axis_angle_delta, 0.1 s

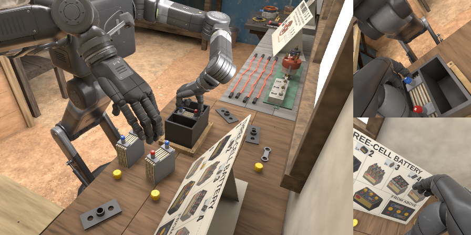R 471 -290 340, 0 0 -100, 100 0 0, 96, tips 15 -12 123, 21 106 124, 4 106 125, -13 107 122, -28 104 102. L 377 67 126, 0 0 -100, 99 14 0, 47, tips 15 -5 125, 15 -90 126, 6 -43 73, -10 -40 65, -21 -39 58. Base. Camera 780 -587 671, -46 65 -61, 81 58 2

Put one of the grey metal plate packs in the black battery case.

right position: 0.0 0.0 0.0; rotation: -0.41 0.91 0.11 0.1
left position: 0.1 0.0 0.6; rotation: -0.02 0.90 0.44 0.1; gripper: 6.0; thumb: 0.0 1.0 -0.1; index: -0.1 -0.8 -0.1; middle: 0.0 0.0 0.2; ring: 0.0 0.0 0.1; little: 0.0 0.0 0.1
base: 0.0 0.0 0.0
